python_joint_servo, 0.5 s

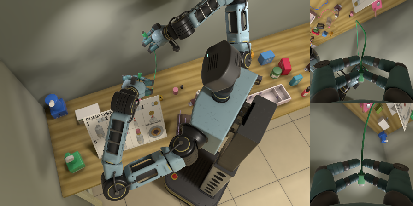R joints 147 40 -101 122 97 -80 -12, 433 -86 564, 71 5 -71, -7 100 0, 4, tips 19 -10 109, 19 10 109, -19 13 110, -19 -13 110. L joints 75 60 -26 129 -64 82 95, 348 103 567, 26 -74 -63, 94 33 0, 3, tips 19 10 109, 19 -10 109, -19 -11 109, -19 11 109. Torso joints 813. Base. Camera -26 538 1472, 27 -38 -89, -85 -53 -3
right.servo_j([2.572, 0.698, -1.755, 2.130, 1.694, -1.399, -0.208])
right.gripper.move(0.004)
right.move_thumb(0.019, -0.010, 0.109)
right.move_index(0.019, 0.010, 0.109)
right.move_middle(-0.019, 0.013, 0.110)
right.move_ring(-0.019, -0.013, 0.110)
left.servo_j([1.307, 1.045, -0.446, 2.256, -1.114, 1.430, 1.665])
left.gripper.move(0.003)
left.move_thumb(0.019, 0.010, 0.109)
left.move_index(0.019, -0.010, 0.109)
left.move_middle(-0.019, -0.011, 0.109)
left.move_ring(-0.019, 0.011, 0.109)
torso.move(0.813)
base.move(0.000, 0.000, 0.000)

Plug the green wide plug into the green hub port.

right.servo_j([2.573, 0.699, -1.754, 2.132, 1.695, -1.400, -0.208])
right.move_index(0.019, 0.009, 0.109)
right.move_middle(-0.019, -0.011, 0.085)
right.move_ring(-0.019, 0.011, 0.085)
left.servo_j([1.308, 1.045, -0.446, 2.257, -1.113, 1.430, 1.667])
left.move_thumb(0.019, 0.009, 0.109)
left.move_index(0.019, -0.009, 0.109)
left.move_middle(-0.019, 0.012, 0.086)
left.move_ring(-0.019, -0.011, 0.086)
base.move(0.012, 0.015, 0.029)
